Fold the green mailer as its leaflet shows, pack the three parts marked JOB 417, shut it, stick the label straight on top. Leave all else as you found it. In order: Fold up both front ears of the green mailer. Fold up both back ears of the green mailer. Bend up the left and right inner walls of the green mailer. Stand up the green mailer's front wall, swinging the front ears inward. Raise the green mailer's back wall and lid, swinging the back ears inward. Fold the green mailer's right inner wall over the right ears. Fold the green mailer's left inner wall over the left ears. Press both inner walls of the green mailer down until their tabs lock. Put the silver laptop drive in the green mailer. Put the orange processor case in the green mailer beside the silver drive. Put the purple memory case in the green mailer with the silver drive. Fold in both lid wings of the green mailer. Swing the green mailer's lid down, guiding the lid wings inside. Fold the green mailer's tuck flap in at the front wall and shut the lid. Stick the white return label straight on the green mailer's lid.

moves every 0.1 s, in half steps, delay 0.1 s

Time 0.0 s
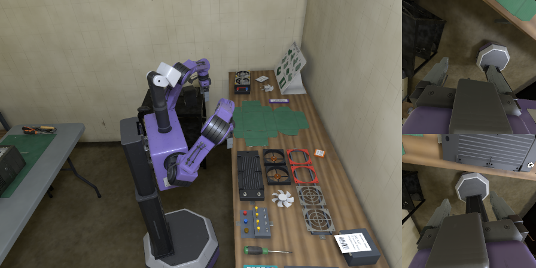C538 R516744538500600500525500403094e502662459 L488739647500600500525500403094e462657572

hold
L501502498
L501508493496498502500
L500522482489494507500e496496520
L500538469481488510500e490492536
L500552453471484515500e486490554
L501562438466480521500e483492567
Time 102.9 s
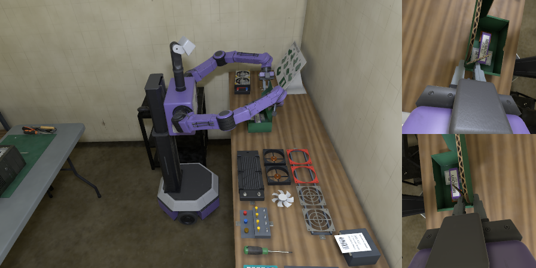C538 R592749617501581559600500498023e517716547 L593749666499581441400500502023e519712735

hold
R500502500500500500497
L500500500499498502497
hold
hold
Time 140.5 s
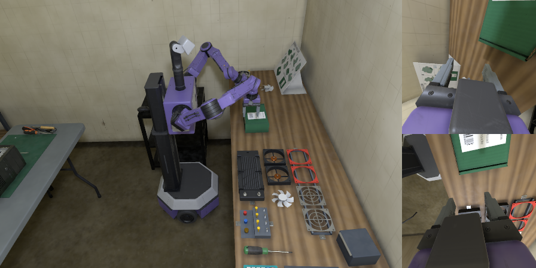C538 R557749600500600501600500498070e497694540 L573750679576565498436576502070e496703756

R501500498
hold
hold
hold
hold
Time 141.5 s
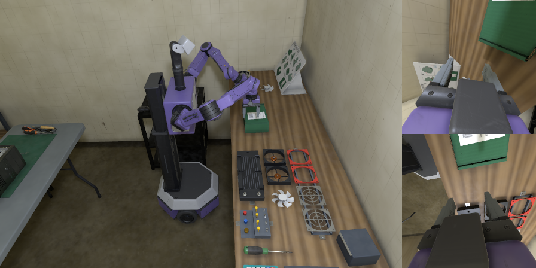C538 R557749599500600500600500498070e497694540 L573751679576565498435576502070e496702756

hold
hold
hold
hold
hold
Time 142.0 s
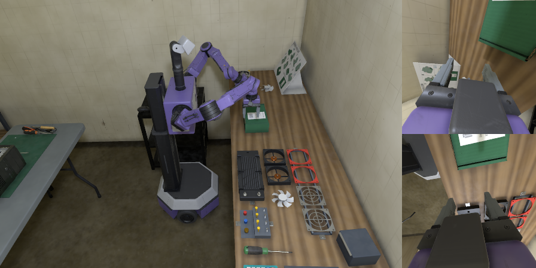C538 R557749599500600500600500498070e497694540 L573751679576565498435576502070e496702756

done
